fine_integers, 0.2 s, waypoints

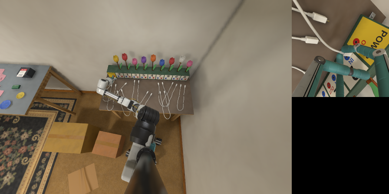R 569 -614 913, 11 -63 -77, 14 -75 64, 35, tips 0 53 154, 8 4 198, -9 4 198. Base. Head -72 66. Camera -5 -65 1991, 12 -38 -92, -95 -31 0
56866,-61422,91344,24371,2225,719,3514,0,5326,15413,813,402,19805,-887,360,19806,0,0,0,-12604,11510

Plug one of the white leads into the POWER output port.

59130,-62586,89344,24307,3017,1017,1992,0,5286,15399,-359,238,19402,236,144,19404,17,-43,3,-12666,11500
